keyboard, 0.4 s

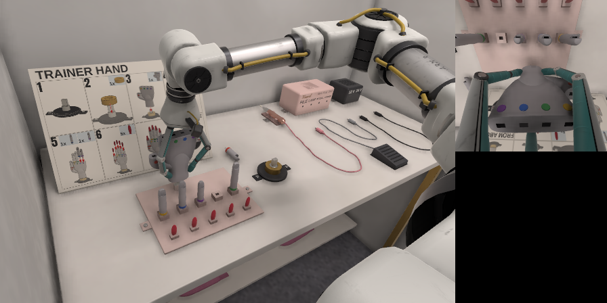R -86 453 577, -5 99 9, -100 -5 -3, 35, tips 0 -28 198, 26 17 199, -10 7 196. Camera 525, 5 56 82, 100 -8 0

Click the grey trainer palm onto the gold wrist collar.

> d79 r14 w30 q1 x15 middle -2 0 1
